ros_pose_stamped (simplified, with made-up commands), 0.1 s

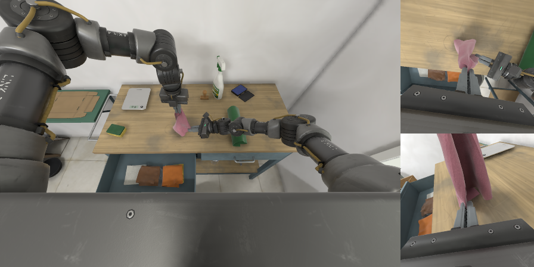R 548 57 908, 19 89 -42, 98 -20 0, 3. L 545 106 1082, 6 -1 -100, -9 -100 0, 3. Base. Head 0 59. Camera 118 0 1573, 52 0 -86, 0 -100 0
right_pose: {position: {x: 0.5481, y: 0.0573, z: 0.9085}, orientation: {x: -0.654, y: -0.532, z: -0.418, w: 0.339}}
right_gripper: {position: 0.0030}
left_pose: {position: {x: 0.5454, y: 0.1060, z: 1.0817}, orientation: {x: 0.998, y: -0.047, z: 0.029, w: 0.001}}
left_gripper: {position: 0.0029}
base: {forward: 0.0000, left: 0.0000, turn_left: 0.000}
head: {pan: -0.001, tilt: 1.028}

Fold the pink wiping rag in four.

right_pose: {position: {x: 0.5487, y: 0.0574, z: 0.9078}, orientation: {x: -0.653, y: -0.532, z: -0.419, w: 0.338}}
right_gripper: {position: 0.0003}
left_pose: {position: {x: 0.5453, y: 0.1059, z: 1.0817}, orientation: {x: 0.998, y: -0.048, z: 0.029, w: 0.001}}
left_gripper: {position: 0.0000}
